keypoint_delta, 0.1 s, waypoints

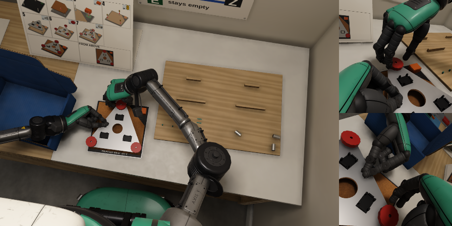R -180 1087 386, 1 100 0, -100 1 4, 42, tips 15 18 125, 24 75 126, 7 75 126, -10 41 66, -22 39 59. L -241 1103 308, 74 61 -28, -35 1 -93, 0, tips 16 -50 122, 17 -56 127, 6 -45 63, -10 -43 56, -22 -42 51. Base. Camera 1146, 0 95 31, 100 0 0

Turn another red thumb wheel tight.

R500506501488501526507500474t500502500i500499500m500499500r500500500l500500499 L499510498498504501497504501t505466478i509547469m500500500r500500500l500500500 B500500500
